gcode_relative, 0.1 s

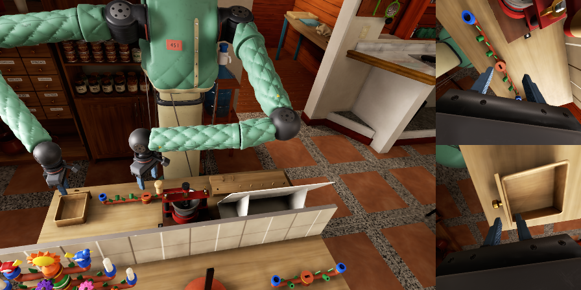R 442 -548 84, 0 0 -100, 100 3 0, 30. L 535 -196 190, 0 1 -100, 77 -64 0, 63. Base. Camera 1236 -127 975, -73 21 -65, 21 97 9

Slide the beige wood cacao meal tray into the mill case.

T2 G91 G1 X-9.6 Y-4.4 Z-23.6 A0.0 B-0.1 C4.7 S63.2
